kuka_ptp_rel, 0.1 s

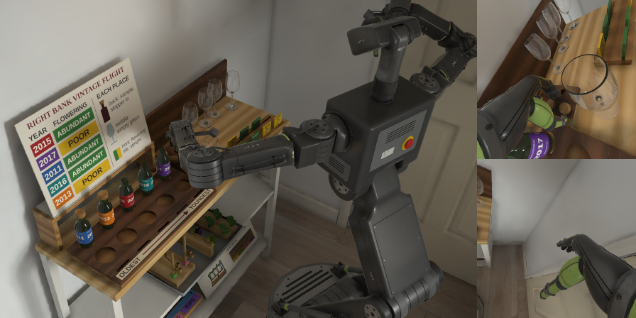R joints 104 79 -63 129 -96 104 -119, 365 -331 331, 0 0 -100, 96 -27 0, 96, tips 15 -12 123, 21 106 124, 4 106 125, -13 107 122, -28 104 102. L joints 92 80 -109 102 93 -35 -10, 469 374 65, 2 -1 -100, -88 48 -2, 42, tips 15 -18 125, 24 -76 126, 6 -75 126, -10 -40 66, -21 -39 59. Torso joints 432. Base. Camera -748 1101 1256, 60 -47 -65, -59 -81 4

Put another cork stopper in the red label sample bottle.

L: PTP_REL {A1 -0.44, A2 -0.32, A3 -0.08, A4 -0.41, A5 0.10, A6 0.50, A7 -0.20}
